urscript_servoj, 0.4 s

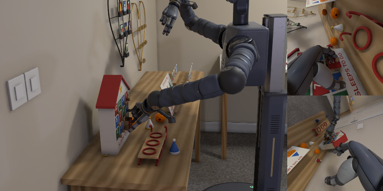R joints 104 58 -56 121 114 -80 -25, 398 -149 433, 43 0 -91, 0 100 0, 72, tips 15 3 125, 23 90 125, 6 90 126, -10 40 66, -22 39 60. L joints 70 76 -92 104 129 -27 -117, 536 296 89, 68 -8 -73, 11 99 -1, 72, tips 15 -3 125, 24 -90 126, 7 -90 125, -10 -40 64, -22 -39 59. Torso joints 641. Base. Camera 347 1759 667, 9 -95 -29, -100 -8 -4
servoj([1.8130, 1.0142, -0.9780, 2.1146, 1.9854, -1.4014, -0.4313]) # right
rq_move(64) # right
set_thumb([0.015, 0.003, 0.125]) # right
set_index([0.023, 0.090, 0.125]) # right
set_middle([0.006, 0.090, 0.126]) # right
set_ring([-0.010, 0.040, 0.066]) # right
set_little([-0.022, 0.039, 0.060]) # right
servoj([1.2304, 1.3260, -1.6128, 1.8108, 2.2477, -0.4681, -2.0423]) # left
rq_move(63) # left
set_thumb([0.015, -0.003, 0.125]) # left
set_index([0.024, -0.090, 0.126]) # left
set_middle([0.007, -0.090, 0.125]) # left
set_ring([-0.010, -0.040, 0.064]) # left
set_little([-0.022, -0.039, 0.059]) # left
set_torso([0.641])
set_base([0.000, 0.000, 0.0000])

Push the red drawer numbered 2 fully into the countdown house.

servoj([1.8132, 1.0141, -0.9782, 2.1154, 1.9849, -1.4012, -0.4305]) # right
rq_move(63) # right
set_middle([0.006, 0.091, 0.125]) # right
set_ring([-0.010, 0.041, 0.066]) # right
set_little([-0.021, 0.039, 0.060]) # right
servoj([1.2656, 1.2416, -1.6212, 1.7010, 2.2782, -0.4984, -2.0570]) # left
set_thumb([0.015, -0.004, 0.125]) # left
set_ring([-0.010, -0.040, 0.066]) # left
set_little([-0.021, -0.039, 0.060]) # left
set_base([0.000, 0.000, 0.0004])
